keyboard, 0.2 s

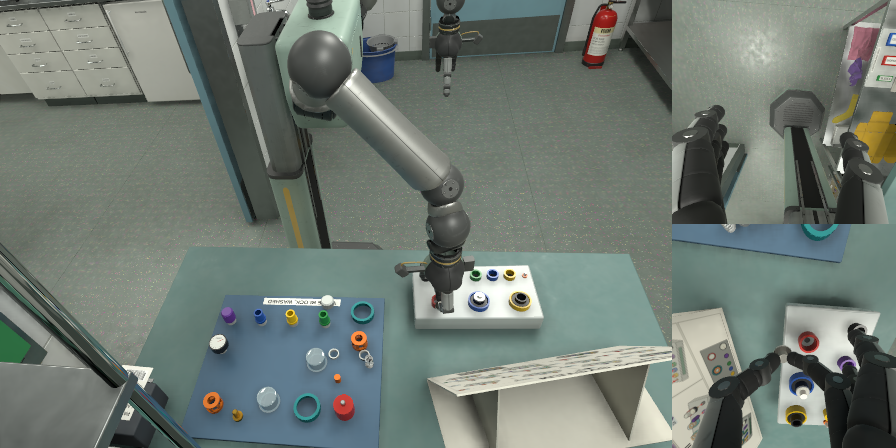R 127 824 557, 0 100 1, -8 -1 100, 6, tips 0 -13 144, 23 78 145, 0 11 146, -23 77 145. L 255 710 1288, 0 100 0, -14 0 -99, 126, tips 0 76 145, 23 -74 147, 0 -74 147, -23 -74 147. Base. Camera 945, -9 71 70, 99 12 0

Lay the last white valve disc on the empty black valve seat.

R> d57 r4 w8 e3 x6
